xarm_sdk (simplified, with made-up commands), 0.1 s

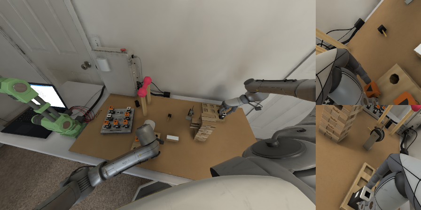R 433 -647 70, 0 0 -100, 49 87 0, 12, tips 15 30 134, 16 70 136, 7 47 80, -11 44 71. L 458 -74 65, 10 17 -98, -86 51 0, 18, tips 15 -27 134, 16 -74 135, 7 -47 80, -11 -44 71. Base. Head -18 48. Camera 129 -28 701, 64 -21 -74, -31 -95 0
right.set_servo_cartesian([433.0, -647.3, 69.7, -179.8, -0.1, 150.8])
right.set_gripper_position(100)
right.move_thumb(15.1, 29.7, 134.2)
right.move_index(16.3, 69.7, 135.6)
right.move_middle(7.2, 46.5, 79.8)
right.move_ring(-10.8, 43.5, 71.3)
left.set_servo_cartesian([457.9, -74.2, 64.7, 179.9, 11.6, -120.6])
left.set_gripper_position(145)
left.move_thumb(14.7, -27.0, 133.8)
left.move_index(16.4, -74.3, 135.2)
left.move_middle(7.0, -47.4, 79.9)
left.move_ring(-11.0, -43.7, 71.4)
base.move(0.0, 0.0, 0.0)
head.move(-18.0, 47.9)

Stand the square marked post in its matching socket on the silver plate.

right.set_servo_cartesian([433.4, -647.3, 99.9, -179.8, -0.1, 150.8])
right.set_gripper_position(0)
right.move_thumb(16.6, 47.2, 128.7)
right.move_index(18.8, 53.1, 129.6)
right.move_middle(7.2, 46.5, 75.9)
right.move_ring(-10.8, 43.5, 68.9)
left.set_servo_cartesian([458.0, -74.3, 64.7, 179.9, 11.6, -120.6])
left.set_gripper_position(144)
left.move_thumb(14.5, -27.0, 133.8)
left.move_index(15.7, -74.9, 135.6)
left.move_middle(6.9, -47.3, 79.9)
left.move_ring(-11.0, -43.7, 71.5)
